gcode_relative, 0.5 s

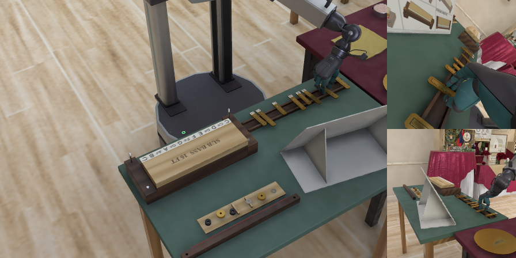R 652 156 25, 0 -1 -100, 9 -100 1, 19, tips 15 30 122, 24 65 123, 6 65 123, -9 31 78, -18 32 70. Base. Camera 1743 -938 1334, -64 30 -71, 48 87 -7

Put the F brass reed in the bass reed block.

G91 G1 X-0.2 Y0.3 Z-2.6 A0.3 B0.3 C-0.1 S17.4
M100 (thumb) -0.1 2.4 0.0
M100 (middle) 0.0 -2.6 0.0
